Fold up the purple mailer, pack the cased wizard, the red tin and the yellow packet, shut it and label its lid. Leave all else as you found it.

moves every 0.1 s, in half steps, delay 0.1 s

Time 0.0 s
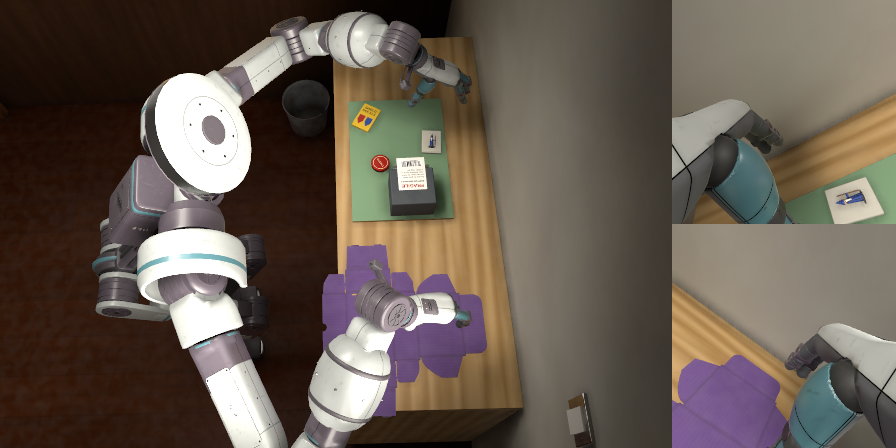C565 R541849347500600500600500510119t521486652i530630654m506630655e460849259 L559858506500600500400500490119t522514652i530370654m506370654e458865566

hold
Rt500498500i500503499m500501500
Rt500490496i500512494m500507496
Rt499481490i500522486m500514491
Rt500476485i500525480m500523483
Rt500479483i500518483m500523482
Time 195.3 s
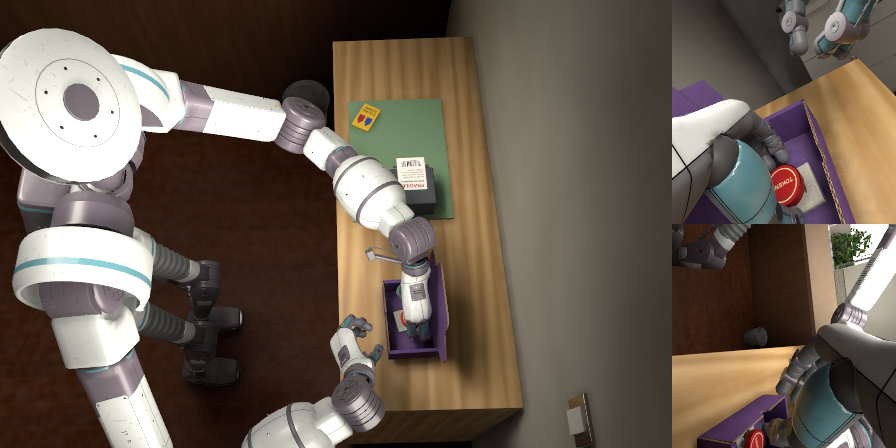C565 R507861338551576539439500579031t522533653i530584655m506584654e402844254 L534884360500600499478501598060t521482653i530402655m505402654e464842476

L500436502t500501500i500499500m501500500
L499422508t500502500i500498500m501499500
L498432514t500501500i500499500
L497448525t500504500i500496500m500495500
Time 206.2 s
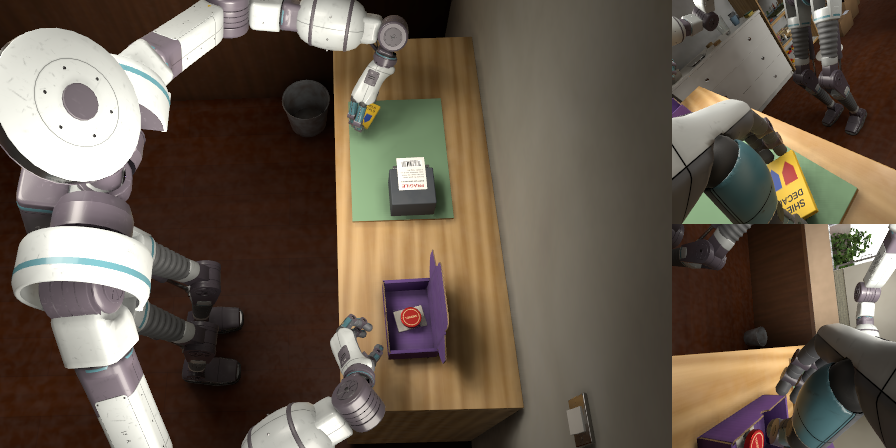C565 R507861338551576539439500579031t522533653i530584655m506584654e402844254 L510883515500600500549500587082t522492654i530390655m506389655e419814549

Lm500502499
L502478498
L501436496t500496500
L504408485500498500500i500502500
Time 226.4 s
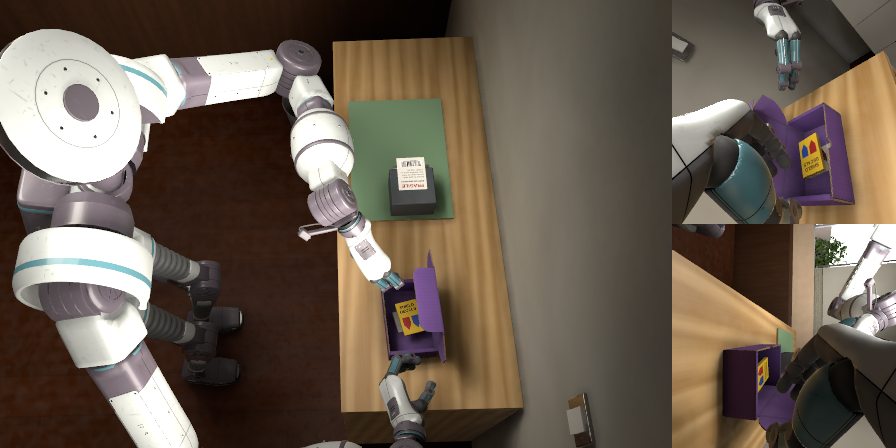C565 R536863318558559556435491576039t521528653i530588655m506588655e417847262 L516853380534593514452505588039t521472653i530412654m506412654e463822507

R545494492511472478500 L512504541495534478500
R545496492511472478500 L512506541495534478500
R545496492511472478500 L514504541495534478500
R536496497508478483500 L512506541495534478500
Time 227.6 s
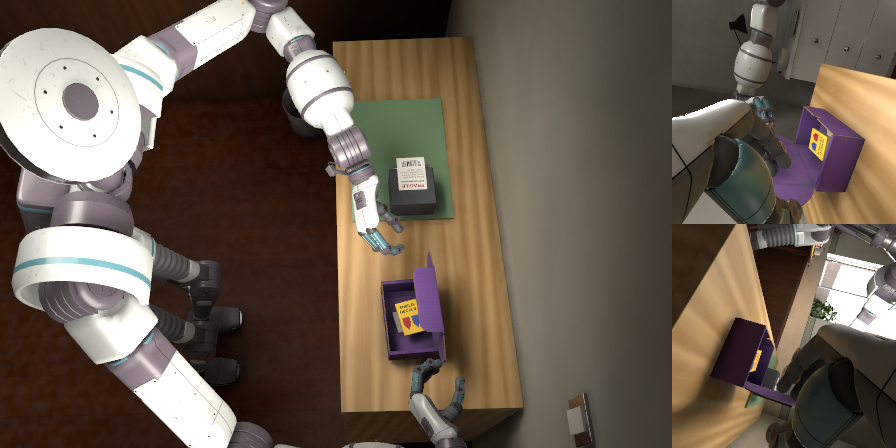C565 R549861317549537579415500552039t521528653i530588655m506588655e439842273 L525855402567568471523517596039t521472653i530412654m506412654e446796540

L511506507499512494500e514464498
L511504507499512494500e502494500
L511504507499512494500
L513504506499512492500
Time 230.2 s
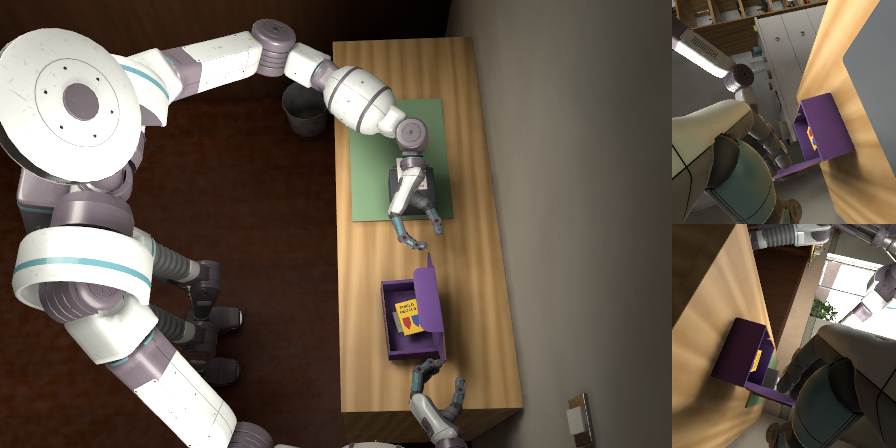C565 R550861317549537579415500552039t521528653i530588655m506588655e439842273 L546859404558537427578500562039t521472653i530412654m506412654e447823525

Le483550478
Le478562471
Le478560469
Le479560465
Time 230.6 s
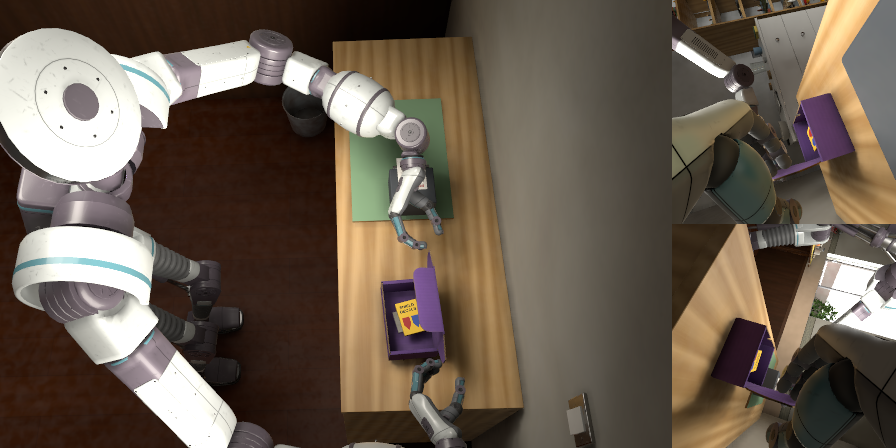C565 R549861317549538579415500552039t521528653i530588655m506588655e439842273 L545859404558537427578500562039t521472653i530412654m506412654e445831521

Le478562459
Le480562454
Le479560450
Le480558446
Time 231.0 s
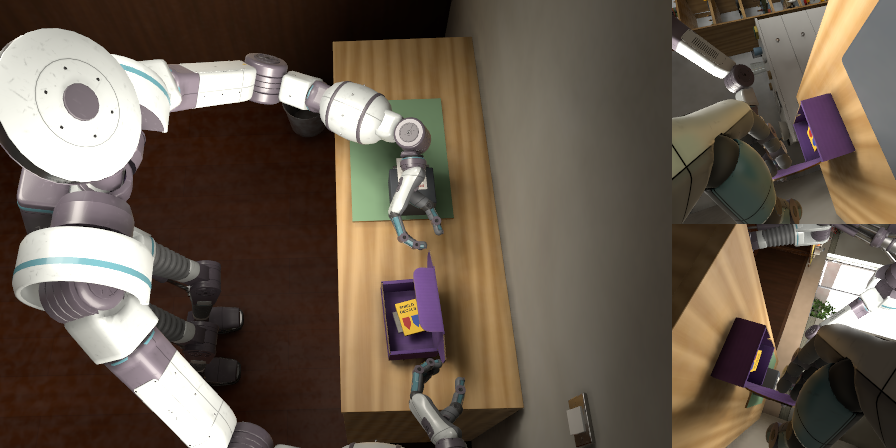C565 R550861317549537579415500552039t521528653i530588655m506588655e439842273 L546859404558537427578500562039t521472653i530412654m506412654e440843513

Le482556440
L500500498e483554434
Le484554431
Le489538447
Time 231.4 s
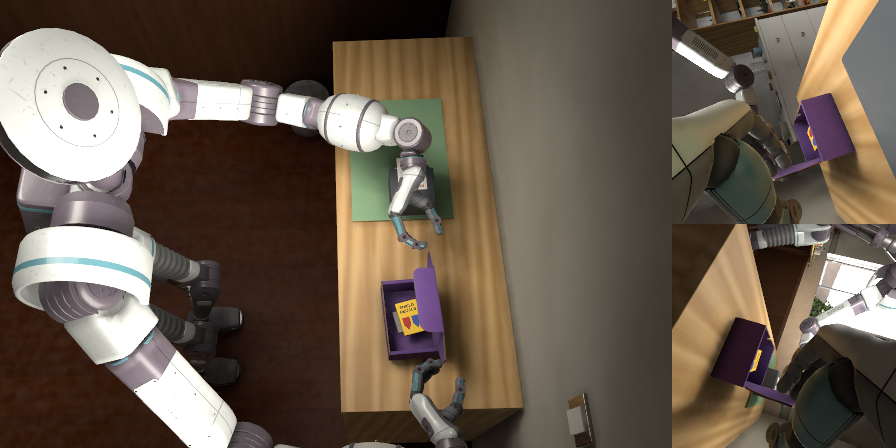C565 R550861317549537579415500552039t521528653i530588655m506588655e439842273 L546859404558537427578500562039t521472653i530412654m506412654e436855502

hold
hold
hold
hold
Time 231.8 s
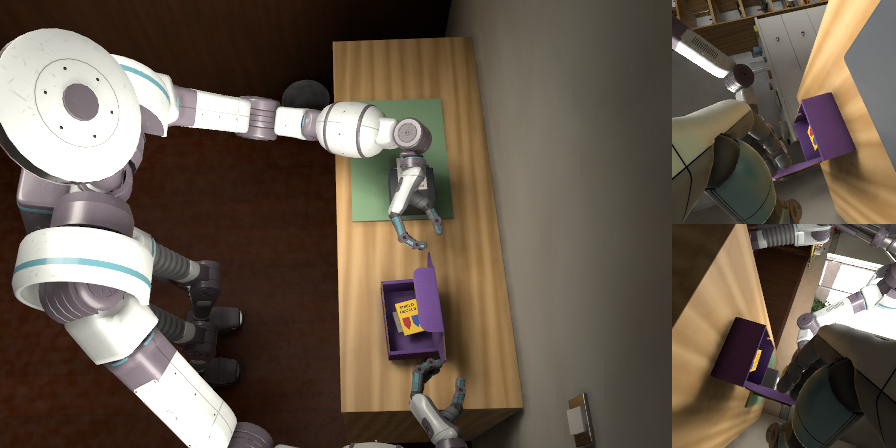C565 R550860317549537579415500552039t521528653i530588655m506588655e439842273 L546859404558537427578500562039t521472653i530412654m506412654e435860495

hold
R494500515t500501500i500498500m500499500 L493500479t500498500i500502500m500502500
R490500532502498500500t501504499i500496499m500498499 L489500461t501497500i500501500m500501500
R490502542t500502500i500497500m500498500 L491500451t501491498i500505499m500502499
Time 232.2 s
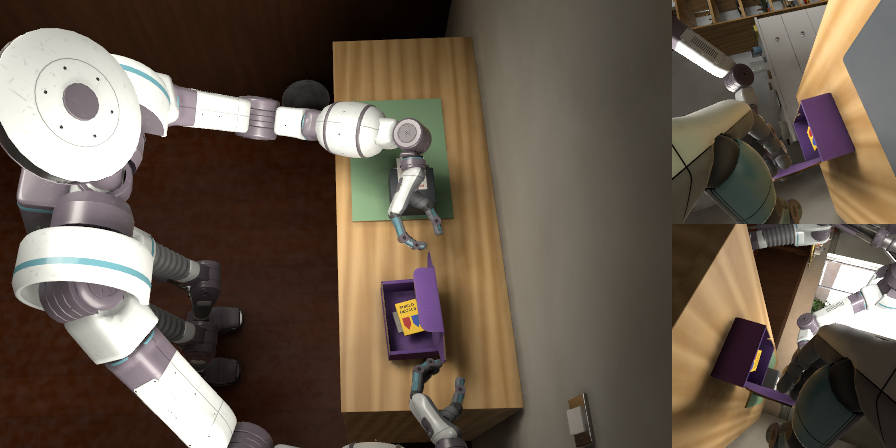C565 R549861317549538579415500552039t521528653i530587655m506588655e439843273 L545859403558537428578500563039t521472653i530413654m506413654e435860495

R495500539t500504500i500496500m500495500 L498498458t500498500i500502500m500502500
R497500537i500496500 L503500463t500497500i500503500m500504500
R498500531t500504500i500495500m500495500 L502502469i500502501
R498500529t500504500i500496500m500495500 L502500471t500497500i500503500m500504500
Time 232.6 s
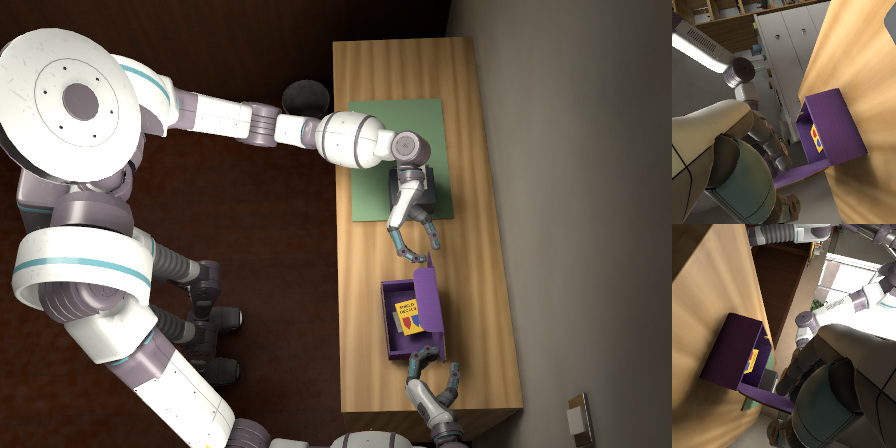C565 R548861326548537580414500552030t521532653i530582655m506583655e437846275 L544859394558537428578500563031t522467653i530416654m506416654e436861490

R497500525i500496500m500495500 L500498474t500497500i500504500m500504500
R496500517t500503500i500494500m500495500 L498498484i500505500m500504500
R495500507t500504500m500495500 L495500495t500497500m500504500
R494500501t500504500i500494500m500495500 L494500499i500505500m500504500
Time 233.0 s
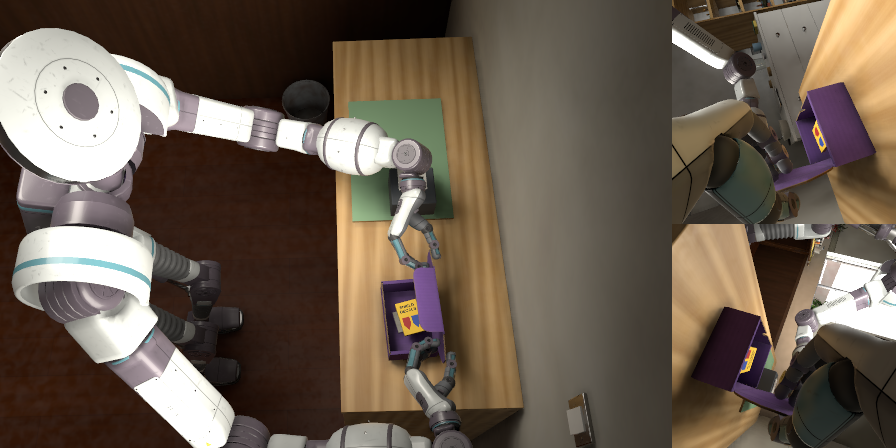C565 R547861330548537580414500552020t522536653i530577655m506577655e437847277 L544859389558537427578500562023t522464653i530421654m506421654e437862487

R494500501t500504500i500494500m500495500 L494500499t499497500i500505500m500504500
R494500501t500504500i500494500m500495500 L494500499t499497500i500505500m500504500
R494500501t500499500i500494500m500499500 L494500499t500497500i500505500m500504500
R496500499t500503499i500497499m500498499 Lt500501500i500505500m500504500
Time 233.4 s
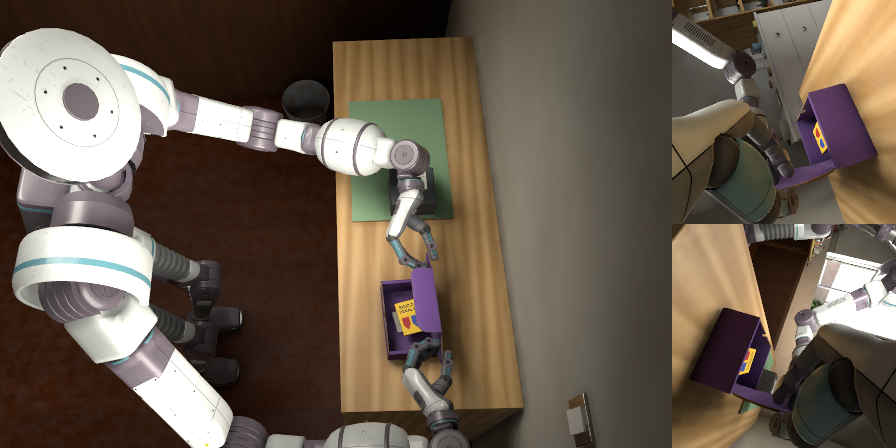C565 R546861331548537580414500552010t522540653i530569655m506572655e436848277 L543859389558537428578500563015t521461653i530427655m506426654e436862488

Rt501511497i500494497m500497498 Li500505500m500505500
Rt501518494i500491495m500494497 Li500506500m500499500
Rt501516495i500491496m500494497 Lt501496499i500502499m500501499
Ri500490496m500493497 Lt501489497i500505497m500503498
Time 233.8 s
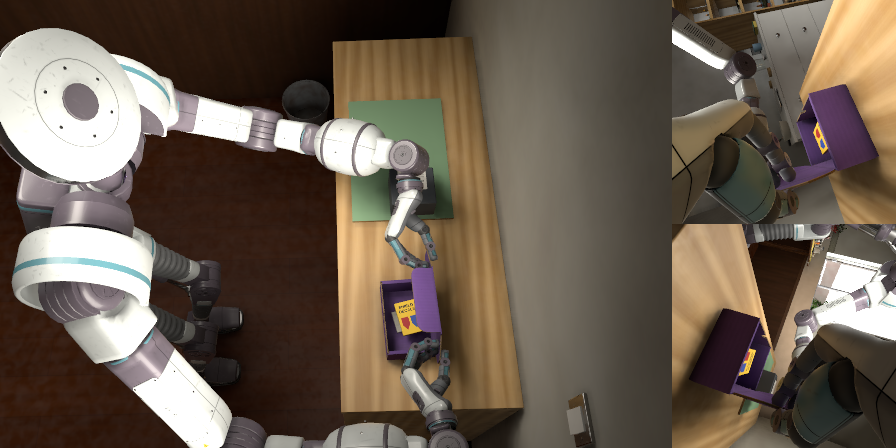C565 R545861331548537580414500551003t522545652i530565653m506571654e435848276 L543859388558537427578500562011t521462653i530433655m506429655e436862488

Lt502483496i500508496m500506498
Lt501484495i500508496
R500500500 Lt501487496i500509496m501506497
Rt501514496 Lm501507497
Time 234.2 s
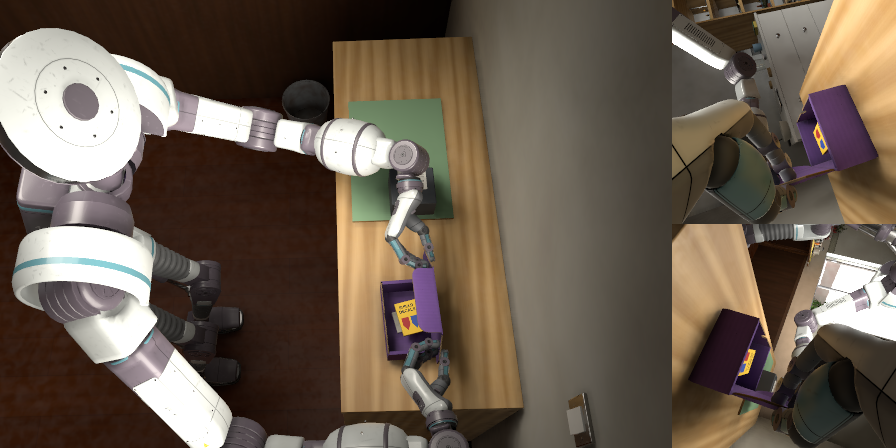C565 R545861331548537580414500551001t522545652i530564653m506569654e435848276 L543859388558537427578500562002t522455652i530435653m505430654e436862488

hold
Li499509497
L500500502t501488496
Ri499489496m501494498
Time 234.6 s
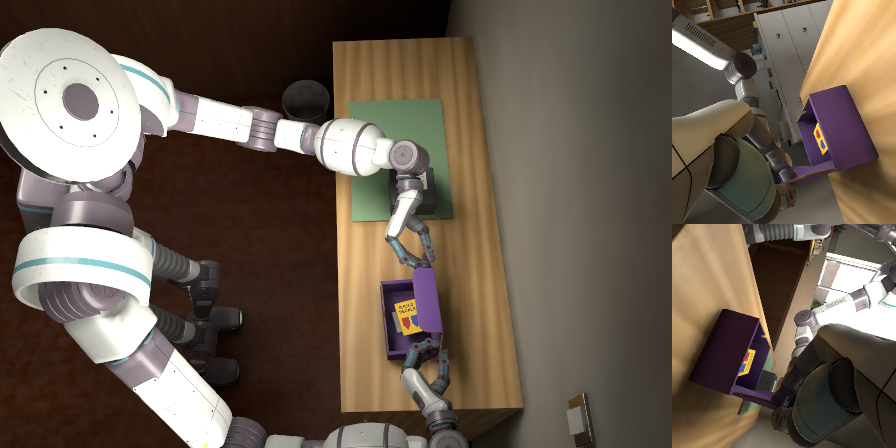C565 R545861331548537580414500551001t522546652i531565653m506569654e435848276 L543859388558537427578500562001t522455652i530436653m506431654e436862488

L500500502
Lt501487496i499510496
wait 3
R500504500 L500502500
R498508500500504500500 L498506498500496500500
R483508508500518500500e453520482 L484508490500484500500
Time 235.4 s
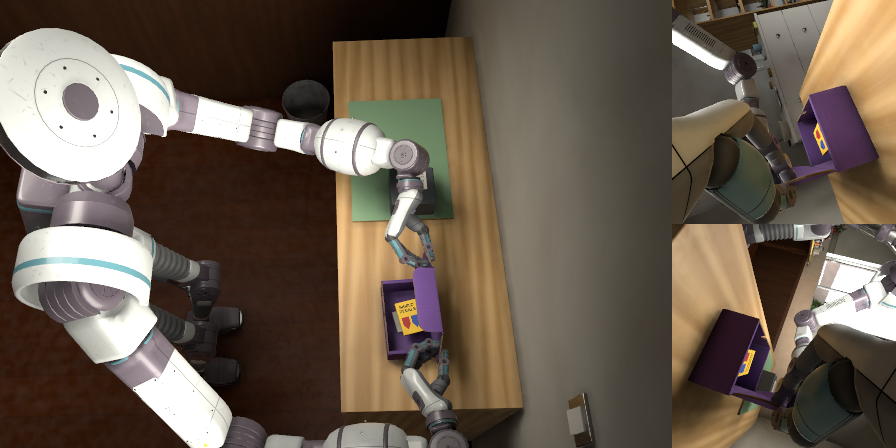C565 R545861331548537580414500551000t522545652i530564654m507568654e435848277 L543859389558537427578500562001t522455652i529436653m506431654e436862488

R470508518500532500500 L471508480500470500500
R465508523500538500500 L468506472500460500500
R471506526502540500500t502515495 L476504469500458498500t503485496m500504499
R481506527502540500500 L486504470500460498500
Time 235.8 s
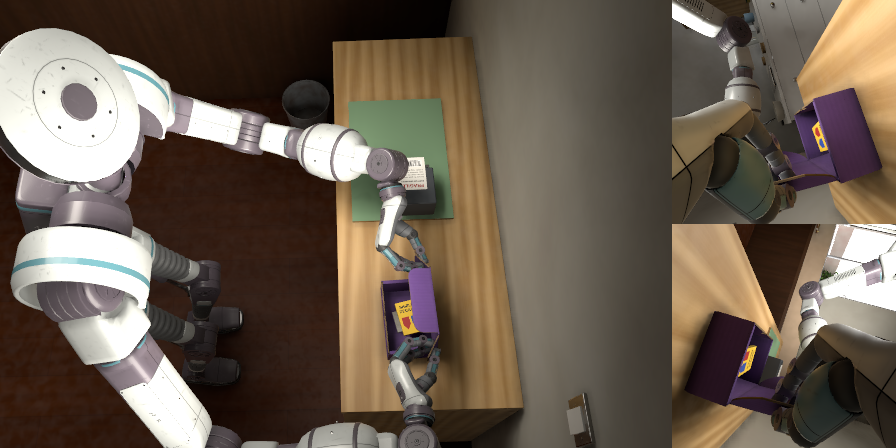C565 R540861333563537568427500568000t521545652i530562653m507566653e422854273 L538860386572537441563500577000t521455652i529438653m506434652e427867489

R486506528502540500500 L490504469498460498500
R488504528502540498500 L490504469498460498500e443540453
R486506528502540498500 L487504467498460498500e440544434
R488506528504540497500t502515495m500499500 L489504467500460498500e438546416
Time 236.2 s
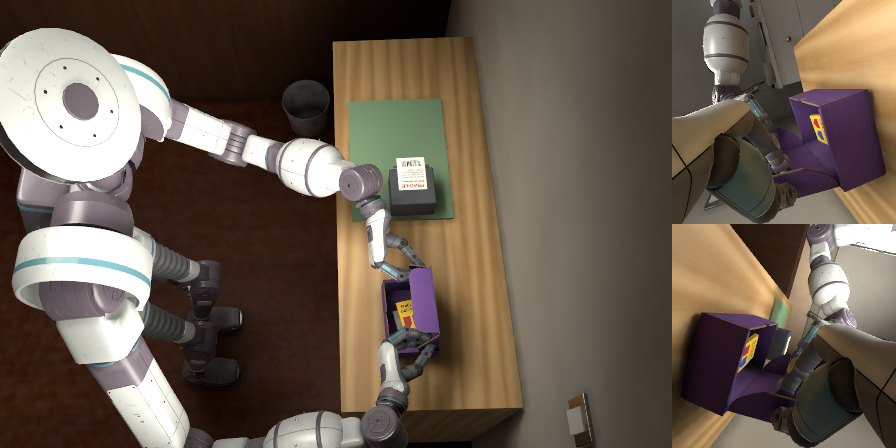C565 R538862336580536547449501586000t522546652i530564654m507565653e406861273 L537860382586536463540500592000t522454652i529436653m506435653e416874484

R490506530504540497500 L493506467499460496500i500511496m500501500e442538415
R490508530503538494500 L492508469499460494500e442534419
R488510528503536492500 L490510471499462494500e443528423
R491510519501522494500i499488495m499500500 L493510479499476496500e460518445
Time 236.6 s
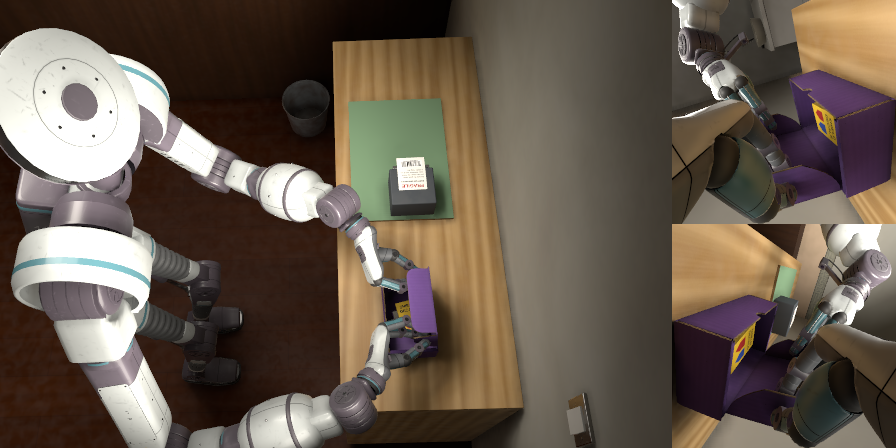C565 R537862340591533524474500597000t522546652i530565654m507564653e393867277 L535860378594533488513500599000t522454652i530435654m506436653e404882469

R495504511t502514496m500499499 L498504488500490498500t501487496m500501499e482508474
R503504506500500500500 Le497502494
hold
R501504506
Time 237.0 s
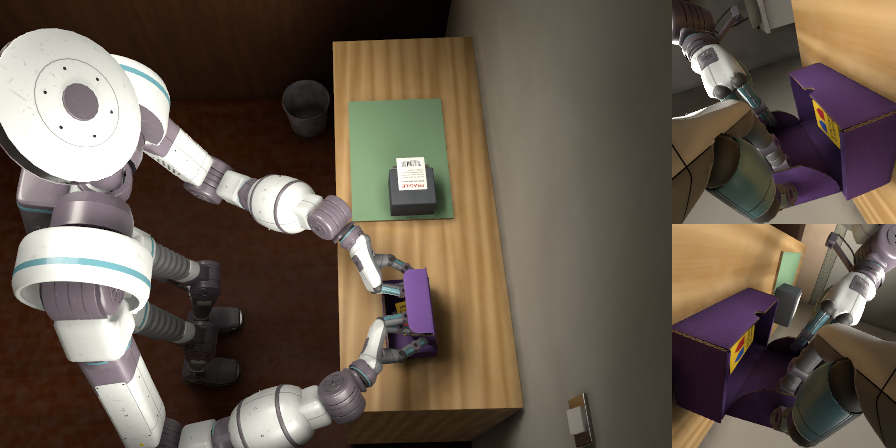C565 R536863341594531517482500598000t522545652i531565654m507564652e387870280 L535861377595531495505500600000t522455652i530435654m506436652e399884462

R491512505501500496500 L491512495499498496500e487502510
R476522503504504485500 L477524495500496486500e463504525
R464536501505504479500 L463536497499496476500e440506535
R462542499505504475500 L460542500498498474500e434506533
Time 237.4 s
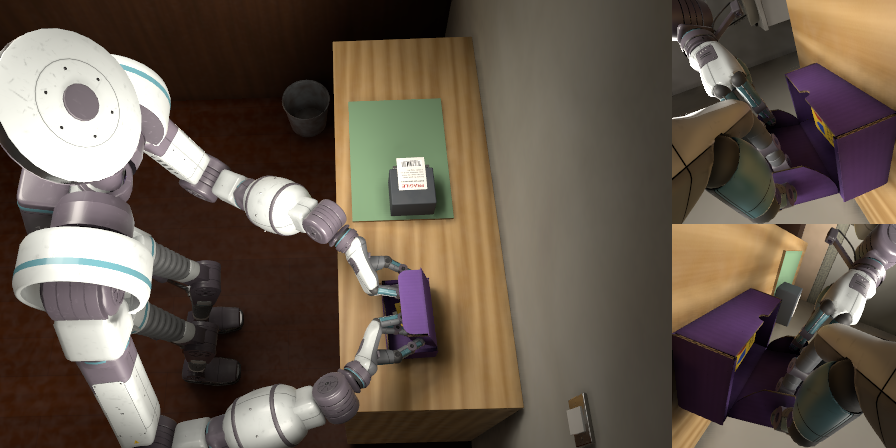C565 R533865341596524516484500599000t522546652i531565654m507564652e383871282 L532863377597525497503500600000t521454652i530435654m506436652e396885463

R469544492503498475500 L466542503498504474500i499513494e453498553
R474544487503490477500 L473542506499512476500e488482590
R484534486502486484500 L481534509500514482500e511476595
R493520495 L491520507e512482559
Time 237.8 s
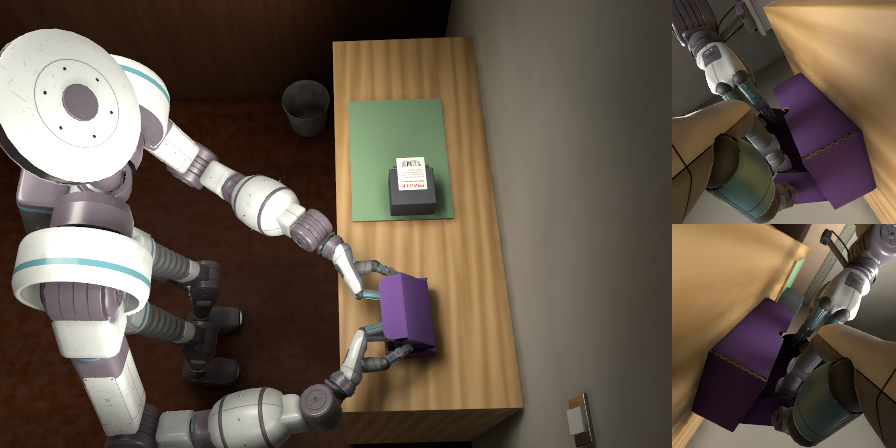C565 R527872339598508520480500598000t521546652i531564654m507565652e370876290 L526870378600508494506500600000t520454652i529436654m506436652e387884474

R498508500 Le509492521
R500504500500500500500
Rt504514495m500497499
hold
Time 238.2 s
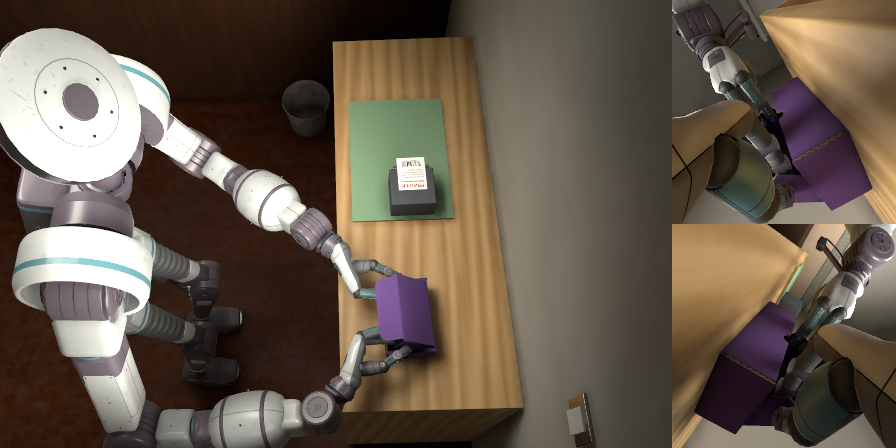C565 R526873339597505522478500598000t521546652i531564654m507565653e370877292 L525871379600505492508500600000t520455652i529437654m506435652e388882482

Rt503510497i499492496m500498499
R500504498t501504499i500497499m500499500
R499504496t500499500i500501500m500501500
hold
Rt500499500i500501500m500501500
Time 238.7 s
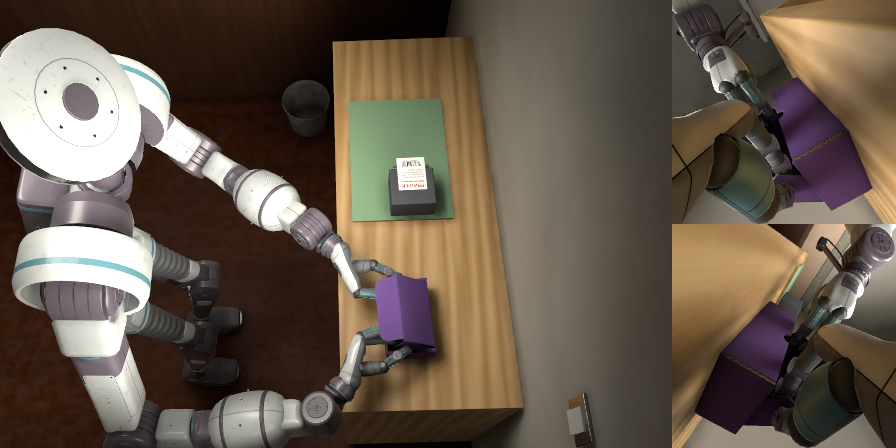C565 R526873338597505522478500598000t520545652i531565654m506566653e369877292 L525871379599505491509500600000t520454652i529437654m506435652e388882482

Rm500501500
R495500497t501497500i500503500m500503500 Lt504487496i500511495m500502499
R471498494t501492500i500509500m500508500
R444496490t501489500i500514500m500512501e444488488
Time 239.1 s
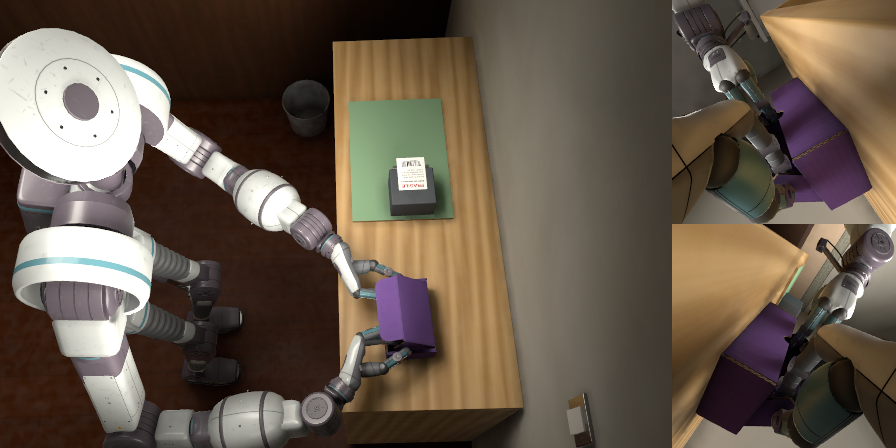C565 R526873338597505522478500598005t521542652i531567654m506569653e369877292 L525871378599505491509500600000t520454652i529437654m506435652e388882482

R431496479t500493500m500510501e429484484
R435490465t500500501i499504500m499503501
R448484443500498502500t500499501i499503501m499503501
R464472430501496506500t500496501i499505501m500506501
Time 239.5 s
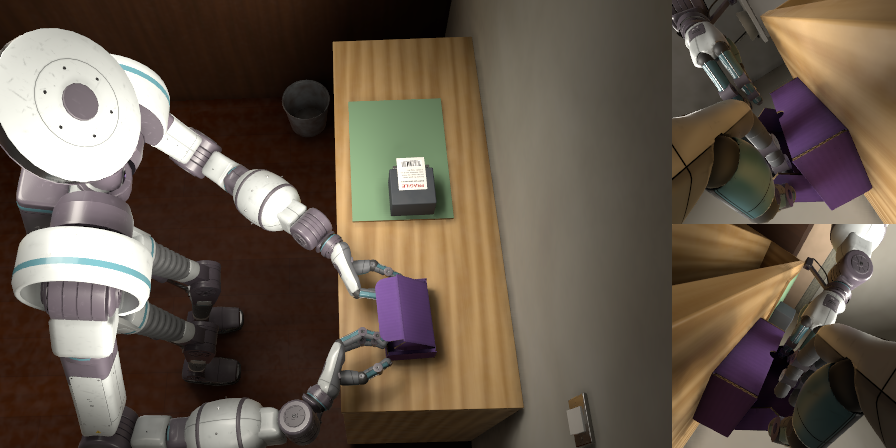C565 R511871331597506522478500598024t521535653i530579654m506579654e354872287 L525871378599505491509500600000t520454652i529436654m506435652e388882482

R483454432500492516500t500491500i500509500m500510500
R497436448500486526500t500489500i500511500m500511500
R509426460498482533500t500489500i500511500m500511500e554422378
R516428470499482535500t501489500i500511500m500511500e569418384
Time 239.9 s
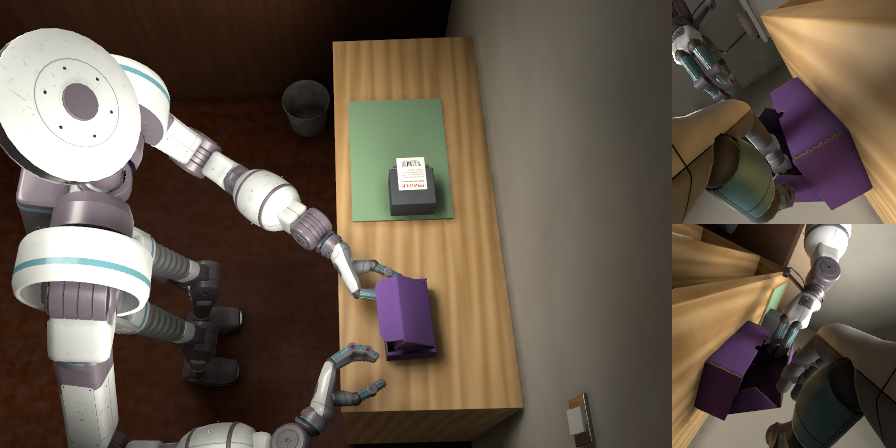C565 R509862321594519528472497596044t521525653i530590655m506590655e356865275 L525871378599505491509500600000t520454652i529436654m506435652e388882482

R531442492501482534500t501489500i500511500m500511500e590426403
R544460514501482534500i500508500m500508500e607438427
R557474531499482535500i500505500e620450451
R562482538498484533500t500498500 Lt505486495i500512495m500504499
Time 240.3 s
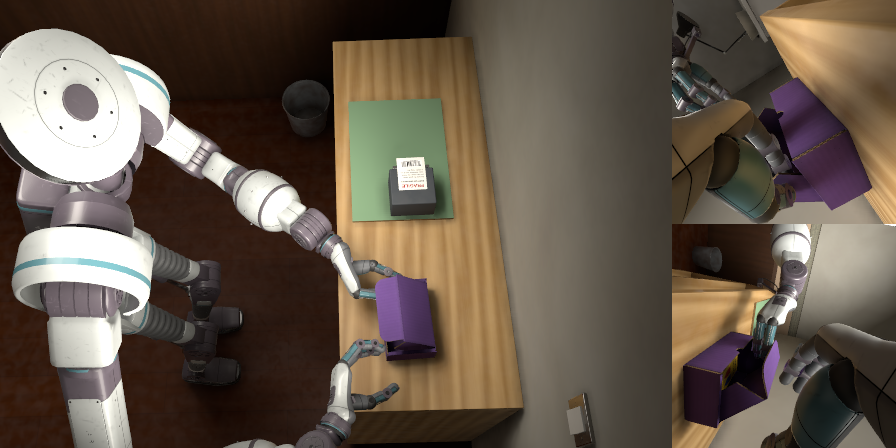C565 R515852320583540539462489592068t522514653i530602655m506602655e373850255 L525871378600505492508500600000t520454652i529436654m506435652e388882481

R562488542498484533500e628488505
R563488544498484533500e630512537
R567486545498484533500e636512550
R569488549499482535500e638494548
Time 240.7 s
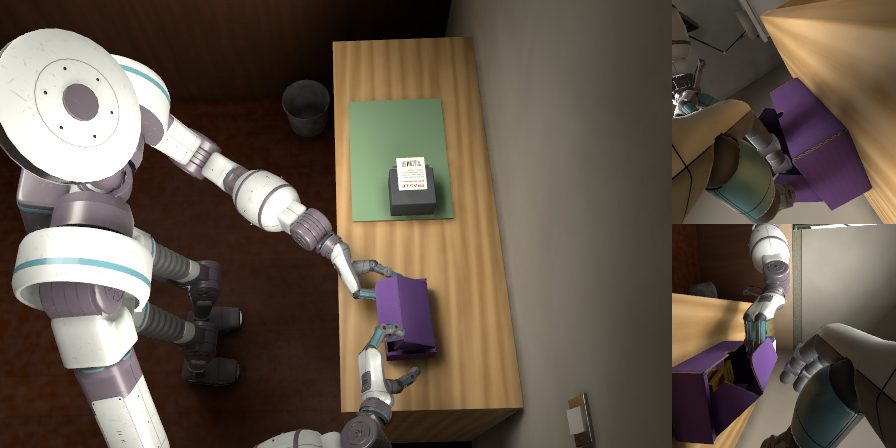C565 R527850329566558547455481587070t522512653i530603655m506603655e399847255 L525871378600505492508500600000t521454652i530437654m506435653e388882481

R568498551499482536500
R562512554499482536500
R556528557497484535500
R550542558497484535500
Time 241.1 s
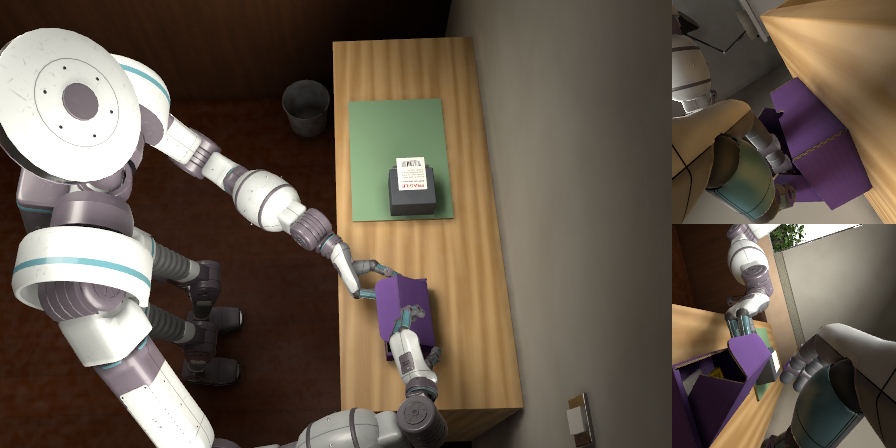C565 R539851340543572554450469581070t522512653i530603655m506603655e426845265 L525871378600505492508500600000t521454652i530437654m506435653e388882481

R546548558499484535500
R542554559498484533500 Lt505486496
R528560555500488526500t500497500i500503500m500504500 L500502502t502493498i500505498m500502499
R506568546502494518500 L501502504t500501500i500499500m500499500
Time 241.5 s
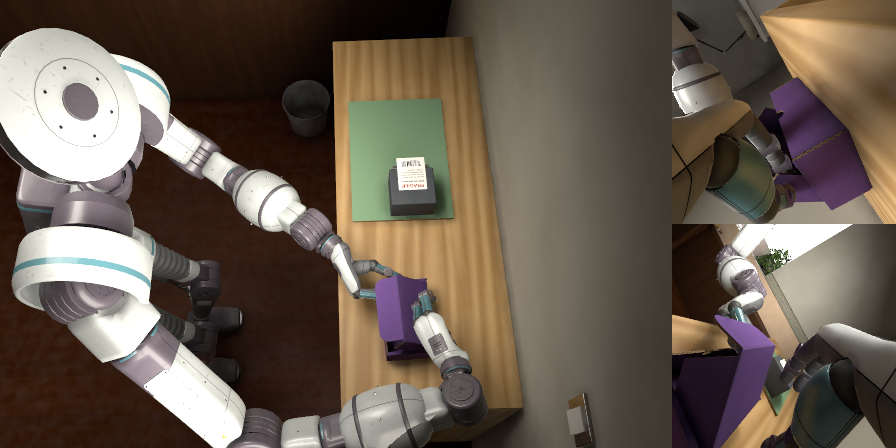C565 R547862352518580557449458575070t522512653i530603655m506603655e446842280 L525871378600505492508500600000t521455652i530437654m506435653e388882481

R488568528510498513500m500503500 L499502506
R481558509518500512500
R484540498517502510500 Lt501501500i500500499m500499500
Lt501502500i500499500
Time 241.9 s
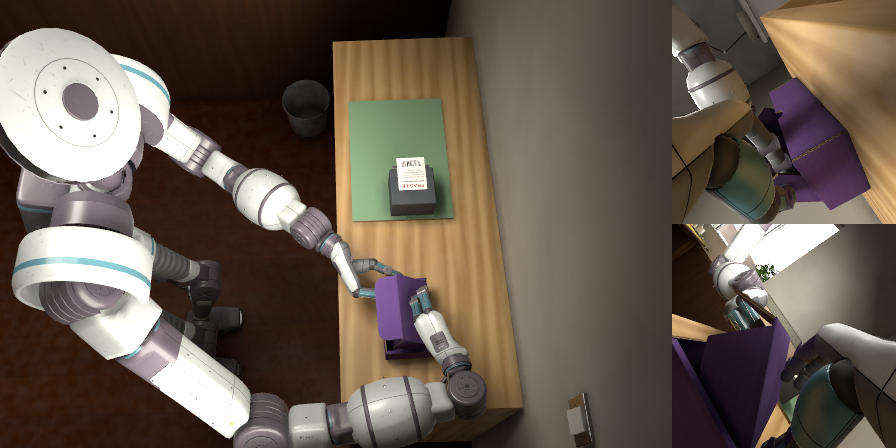C565 R544874357509576564453446570077t522510653i529607655m506607655e448846288 L524871379599506491509500600001t520456652i530435654m506434653e388882482

L484498498t500506500i500494500m500493500
Ri502497500 L453496498t500511501i500485501m500486501
Ri502497500 L430494506m500486501e432506503
Ri503497500 L426492518t501505501e426500516
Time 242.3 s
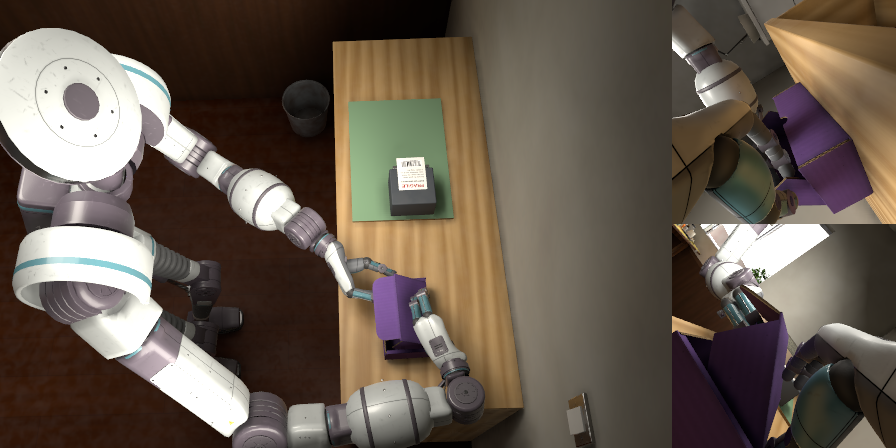C565 R544875357508574566454444569077t522510653i528609654m506607655e447848289 L519871379599506491509500600019t521464653i530425654m506424653e384882482

Ri503496500 L434482537500502500500t501500500e439490539
L447470556500502502500i500499500m500500501e456478563
L465448555501506510500e491474570
L483422537502510518500m500501500e539474561
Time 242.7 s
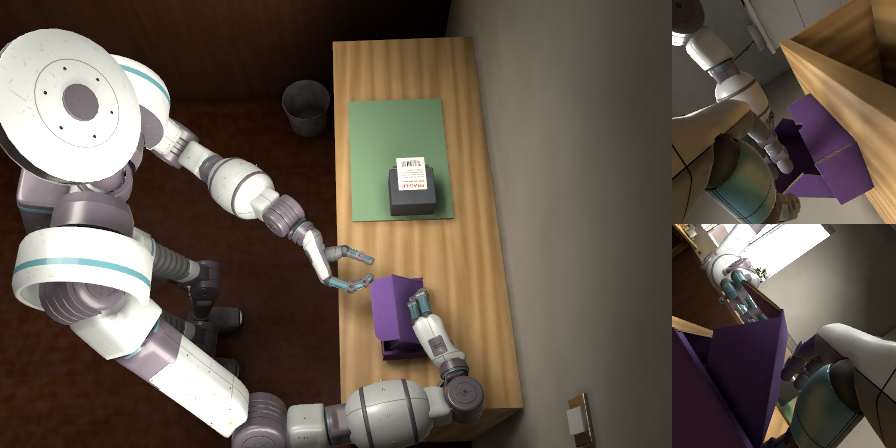C565 R544875357509574566454444569077t522510653i530607654m506607655e447848289 L506867387599507490510500599027t521466653i530419655m506418655e372880490

L500416502503512522500e573486528
L509434464503512522500e587500490
Ri500497501 L513460430503512520500e588514450
L515482405502510518500e582520422
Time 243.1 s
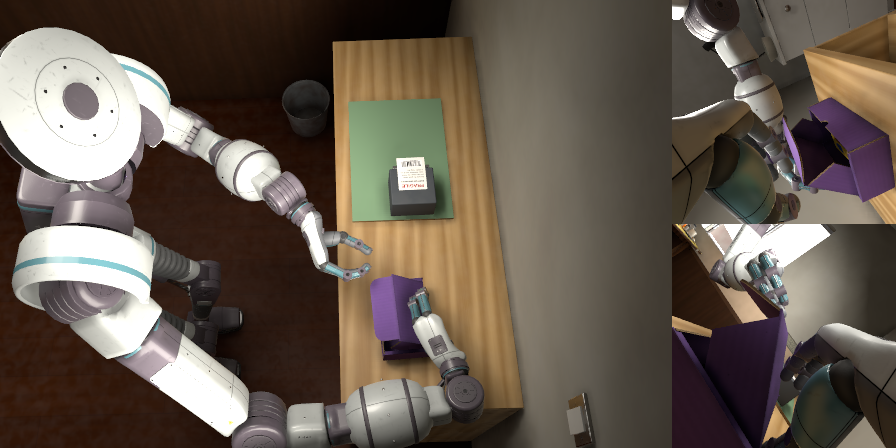C565 R544875357509575566454444569077t522510653i531607654m506607655e447848289 L505853385596522482518499598026t522466653i530419655m506419654e383877496

L518498395502510516500e574522405
R500502500 L519504392504508514500e567518402
L524512394502506512500e557512403
L532516397e554506412
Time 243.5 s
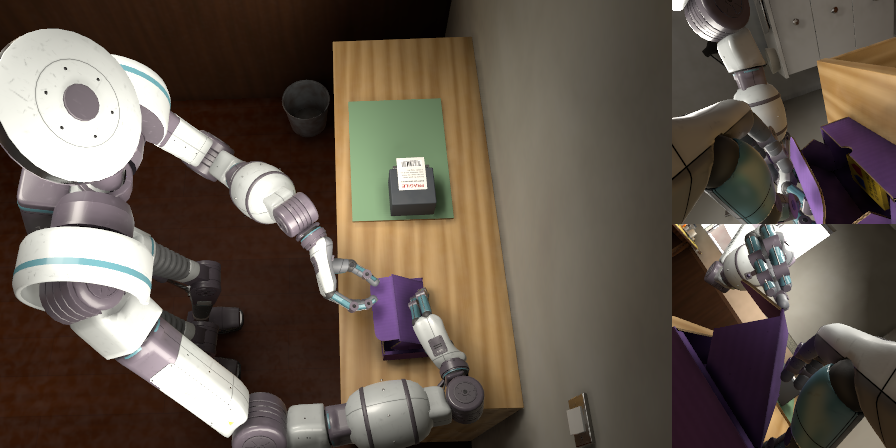C565 R544875357509575566454444569077t522510653i530606655m506607655e447848289 L509853364592532477524499597026t522466653i530419655m506419654e398881479

L528516423500502502500e543498446
L513510462e526496480
Ri501497500
Ri500498499
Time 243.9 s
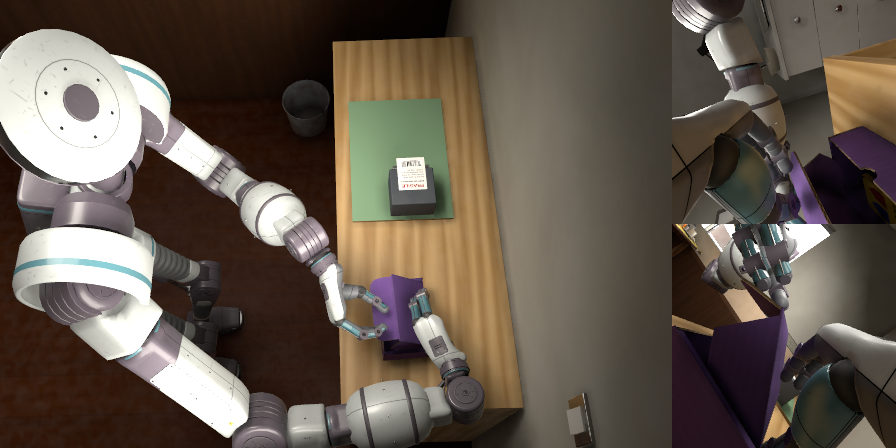C565 R544875357509575566454444569076t522510653i530606655m506607655e447848289 L513855351591533476525500597026t522466653i530419655m506419654e406882466

hold
R498502498 L500504500
R491498493i501500500 L494518499500502500500
R484496490500502500500e481502478 L486534500
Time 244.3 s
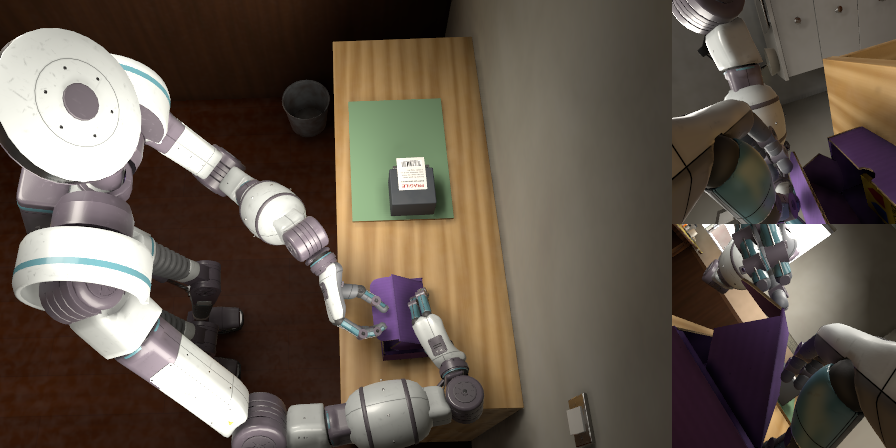C565 R543875357509575566454444569076t522510653i529605654m506607655e447848289 L513856351591533476525500597026t522466653i530419655m506419654e406882467

R487496492 L484544502499502496500
Ri501500500 L488548500497500492500t501500501
Ri501501500 L502548500496500488500
L516544502496500488500t502500501
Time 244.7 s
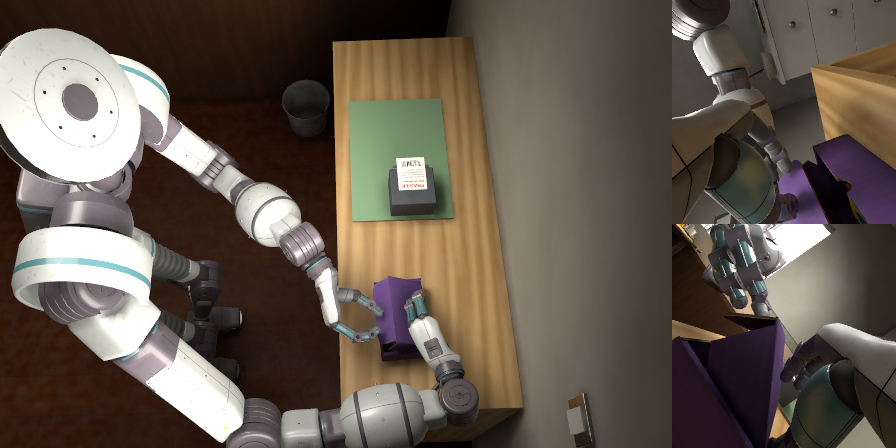C565 R541875356510575566455444570076t522510653i530605654m506607655e444848286 L510864351592530475526500597026t520465653i530419655m506419654e401882470

Ri500502501 L529538504497500490500
L531530504497500492500
L522518501t502501500e511496509
Lt502502500e505498503
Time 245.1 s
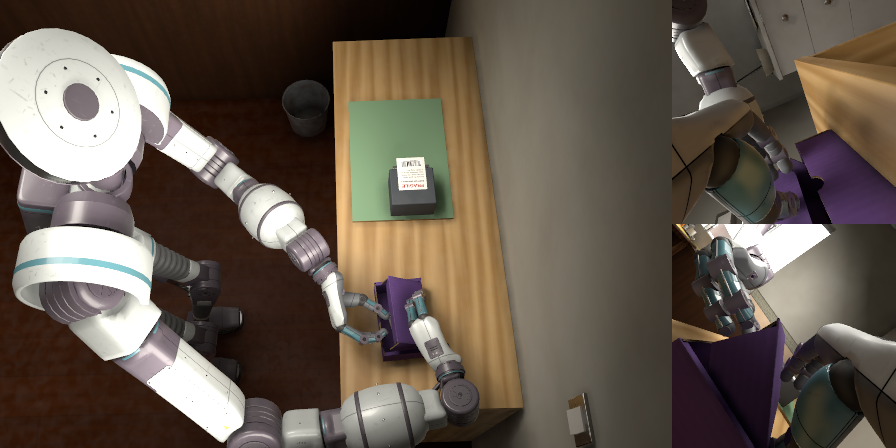C565 R542875356509575566455444570077t521510653i530606655m506607655e445848286 L515871352594523475526500597024t521464653i530419655m506419654e401882474

L502500500
hold
Ri500501499 Lt500503501
hold
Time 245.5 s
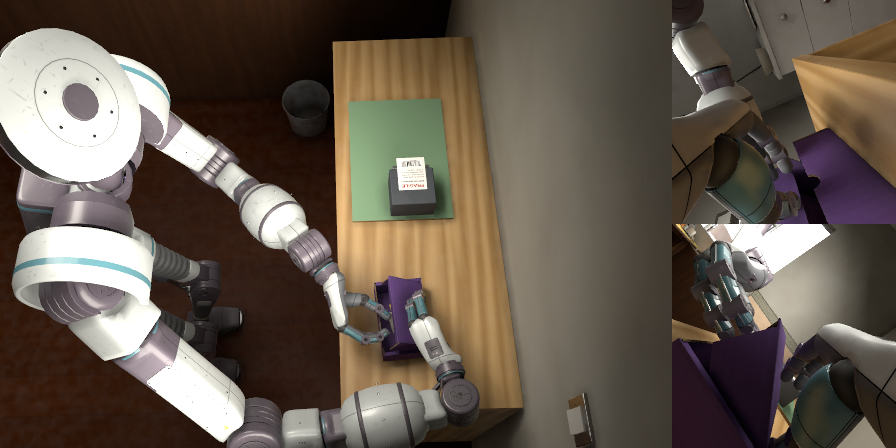C565 R542874356509575566455444570077t521510653i530606655m506607655e445848286 L516871352594523475526500597024t522464653i530419655m506419654e401882474

R498502500498498498500 L500504500
R494502501493492495500 L496510499t500503500
R490504501491488493500i501500500 L492514497t500503500
R490506501489488491500 L490510497t500503500
